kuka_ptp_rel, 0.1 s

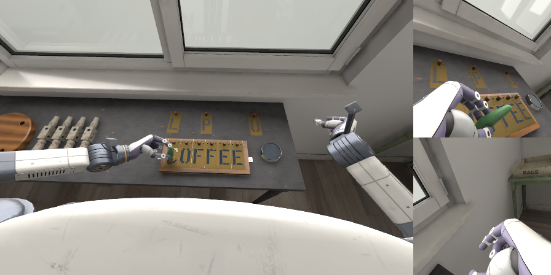R joints -14 55 -4 128 -3 -70 133, 498 -400 957, 74 20 -64, 26 -96 0, 21, tips 15 22 124, 15 72 125, 6 43 74, -10 40 66, -22 39 60. L joints 49 76 -102 117 41 13 88, 363 167 880, -16 -88 -44, -98 11 13, 14, tips 15 -31 124, 25 -60 126, 5 -62 125, -10 -43 56, -22 -42 51. Torso joints 744. Base. Head 4 60. Camera 116 5 1439, 50 4 -87, 7 -100 0

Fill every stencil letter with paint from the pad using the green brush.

R: PTP_REL {A1 -0.01, A2 -0.01, A3 -0.01, A4 0.05, A5 -0.03, A6 -0.05, A7 0.00}
R: GRIP(20.7)
L: PTP_REL {A1 0.89, A2 -0.04, A3 -1.02, A4 -0.93, A5 -1.38, A6 0.91, A7 1.56}
L: GRIP(0.4)
